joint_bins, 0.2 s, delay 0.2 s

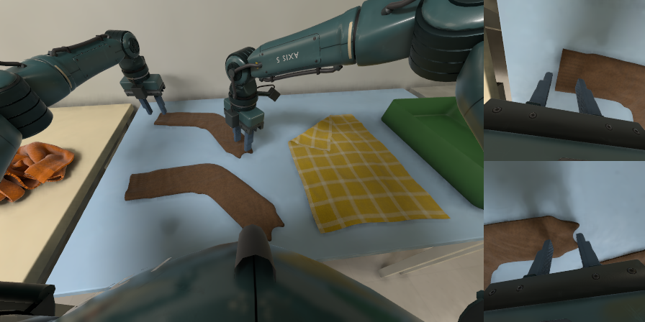R joints 115 -1 -125 72 -53 67 -72, 506 23 835, 2 1 -100, -77 -64 -2, 41. L joints 94 31 -95 40 95 -83 11, 652 335 842, 13 -2 -99, 3 -100 3, 41. Torso joints 251. Base. Head 3 47. Camera 109 4 1178, 68 4 -73, 5 -100 0

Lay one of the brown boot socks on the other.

128 128 128 128 128 128 128 94 128 128 128 128 128 128 128 94 128 128 128 128 128 128
